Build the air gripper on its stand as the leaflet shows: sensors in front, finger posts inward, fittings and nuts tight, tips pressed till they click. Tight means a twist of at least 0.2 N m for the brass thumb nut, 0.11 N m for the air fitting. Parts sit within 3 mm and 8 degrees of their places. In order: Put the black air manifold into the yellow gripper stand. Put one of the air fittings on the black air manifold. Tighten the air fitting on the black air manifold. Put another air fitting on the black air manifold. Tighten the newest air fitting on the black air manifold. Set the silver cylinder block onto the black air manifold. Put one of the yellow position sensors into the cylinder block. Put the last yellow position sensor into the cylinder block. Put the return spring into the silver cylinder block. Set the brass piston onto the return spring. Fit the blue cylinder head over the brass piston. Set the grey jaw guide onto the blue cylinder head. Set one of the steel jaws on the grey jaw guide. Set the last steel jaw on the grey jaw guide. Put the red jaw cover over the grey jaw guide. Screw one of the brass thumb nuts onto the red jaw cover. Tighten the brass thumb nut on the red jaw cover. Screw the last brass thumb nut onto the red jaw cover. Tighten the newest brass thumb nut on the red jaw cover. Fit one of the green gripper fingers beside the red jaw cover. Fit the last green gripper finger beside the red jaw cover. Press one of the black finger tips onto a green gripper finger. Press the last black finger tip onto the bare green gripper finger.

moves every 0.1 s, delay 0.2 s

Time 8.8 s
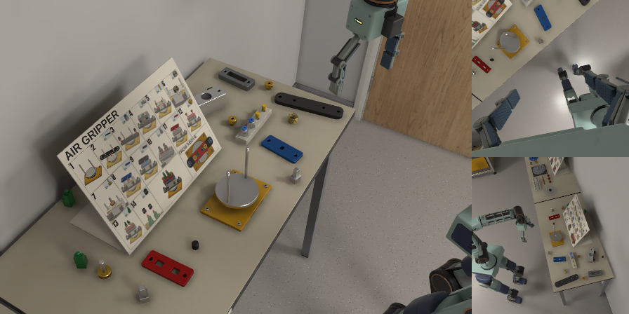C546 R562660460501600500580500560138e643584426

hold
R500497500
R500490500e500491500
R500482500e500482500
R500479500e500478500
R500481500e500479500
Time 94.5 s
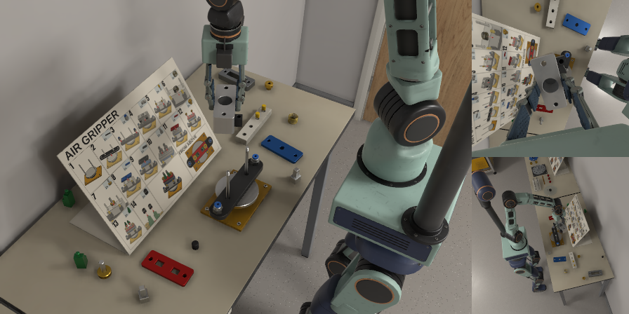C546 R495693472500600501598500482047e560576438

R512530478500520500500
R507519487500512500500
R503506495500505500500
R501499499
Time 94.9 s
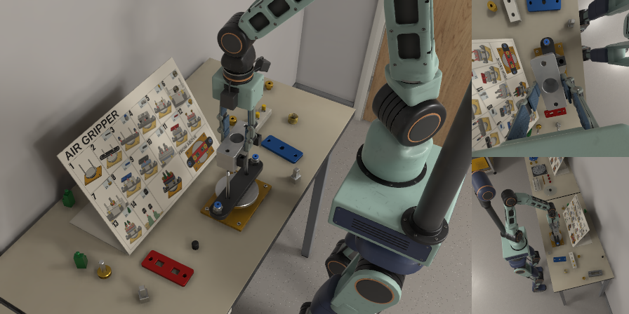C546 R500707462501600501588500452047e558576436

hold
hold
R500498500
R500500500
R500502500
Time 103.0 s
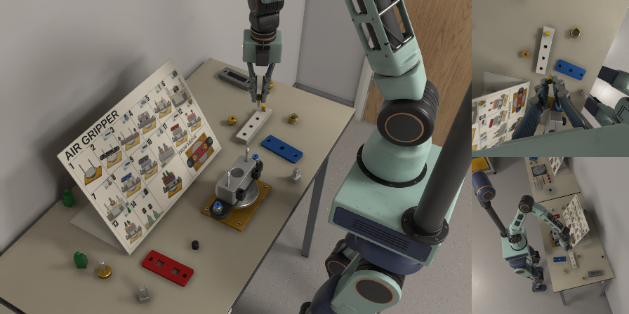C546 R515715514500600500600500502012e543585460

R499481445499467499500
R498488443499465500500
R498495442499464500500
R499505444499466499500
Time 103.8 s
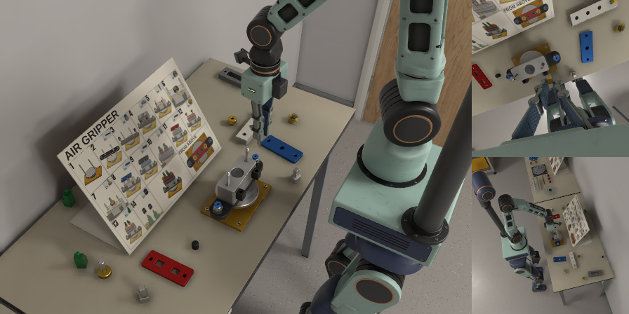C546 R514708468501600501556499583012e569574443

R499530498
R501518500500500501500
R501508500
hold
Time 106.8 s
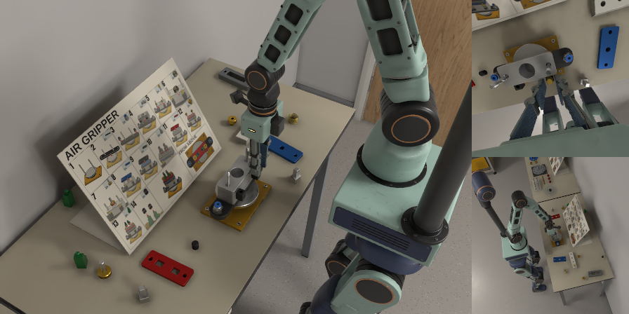C546 R514730465501600500550500586024e546581447

R500485500
R501473502
R501463506
R502463518
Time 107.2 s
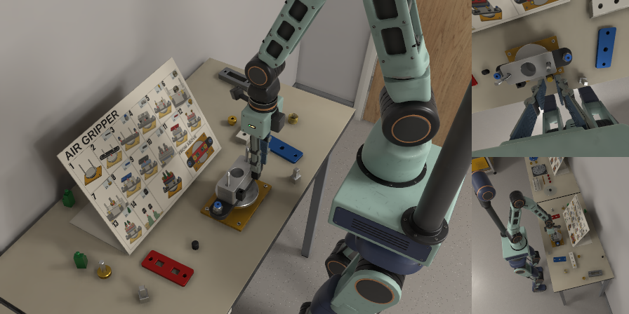C546 R514725465501600500550500586024e550579446

R504470536500501500500
R505484550
R506499557500501499500
R506511558500502499500
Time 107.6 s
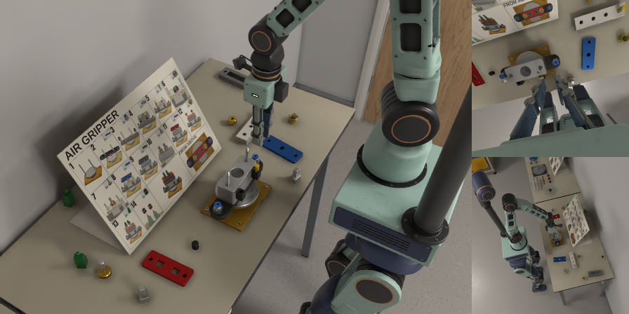C546 R515711479500600500551500586024e563575446

R506519558
R506523556501501500500
R506525556e469520534
R506527555501501500500
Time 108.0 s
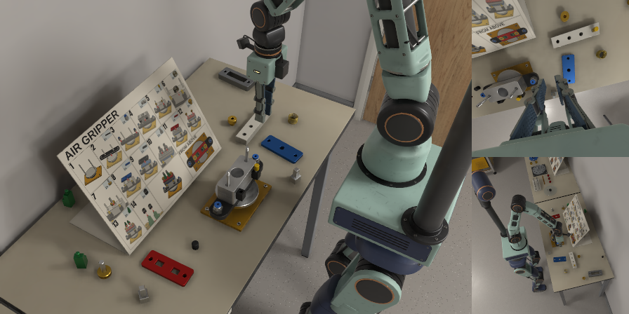C546 R517717501501600498552501585024e554579455

R506529553
R506530551501502500500
R505532551
R504529546
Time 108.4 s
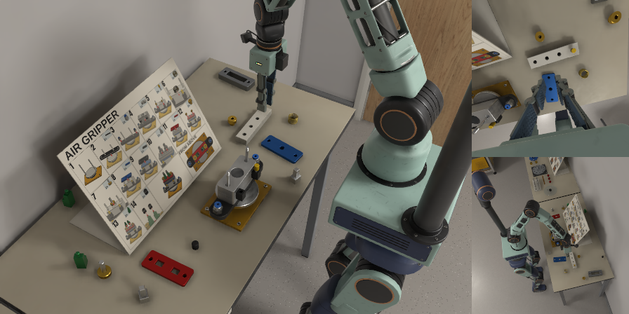C546 R520730527501600498554501584024e540593476

R503523535501501501500
R502515522
R501507509
hold
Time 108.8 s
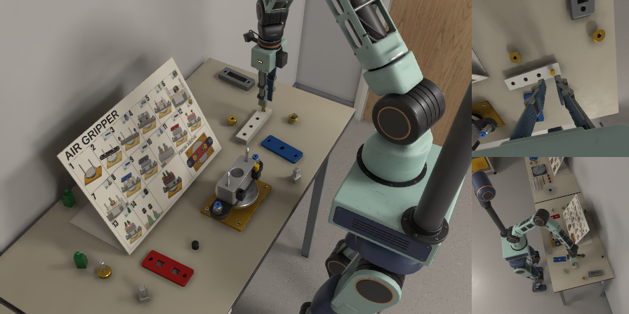C546 R522740542501600498555501583024e538602488

hold
R499500500501500500500
hold
hold
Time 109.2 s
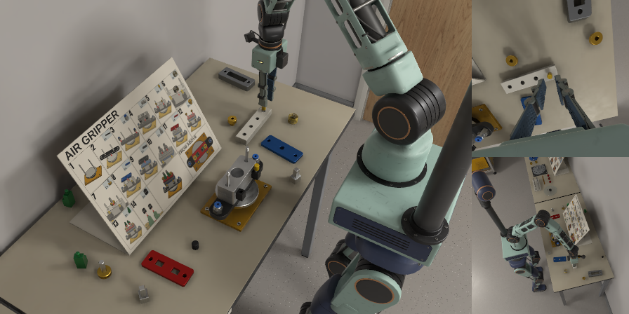C546 R522741543500600499555501583024e538603490

R500510500
R500520500
R500518500
R500510500
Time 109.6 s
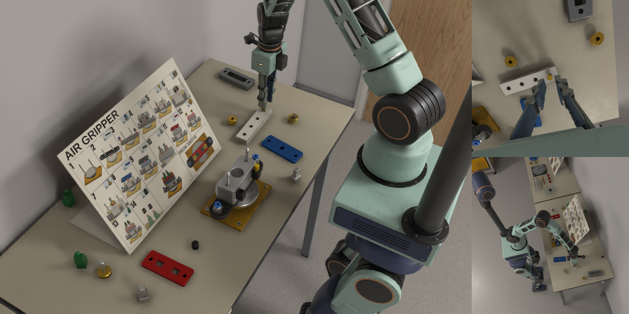C546 R522744543501600499555500583024e537604491

hold
R500501500
hold
hold
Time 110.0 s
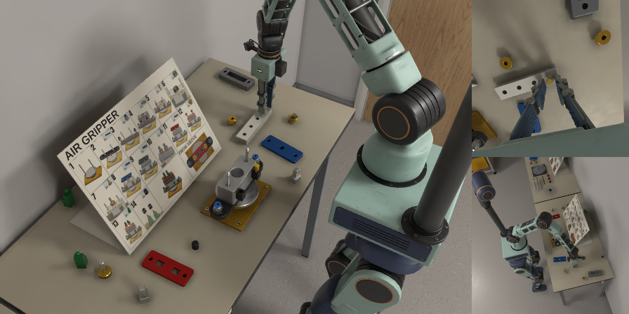C546 R522748543501600499555500583024e536608493

R500500500500500500483
hold
hold
hold
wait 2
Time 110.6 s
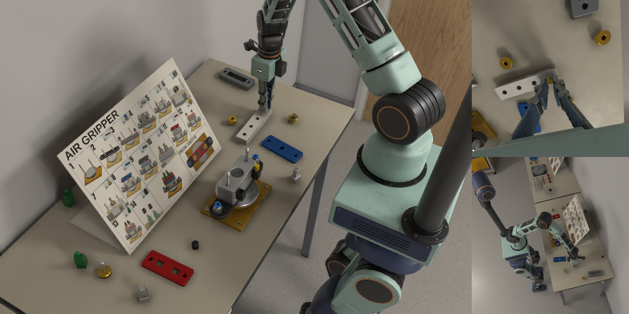C546 R522748543501600499555500583012e536608493

R500494500
R500483500
R499468495
R498454486
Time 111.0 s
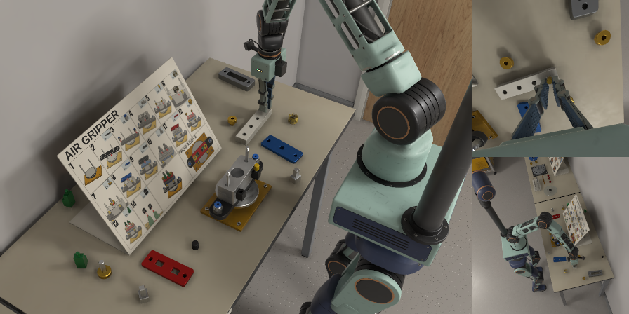C546 R522747543501600499555500583012e536607493

R496449476
R494450468499499500500
R492454462
R492458457499499499500
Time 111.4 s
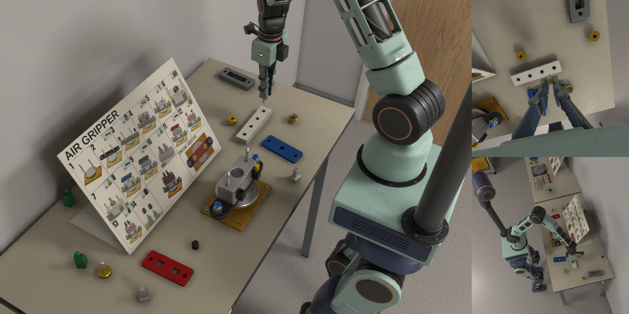C546 R521726536500600500555500583012e543591477

R491463452
R490469448499499499500
R489477444
R488486441499499499500
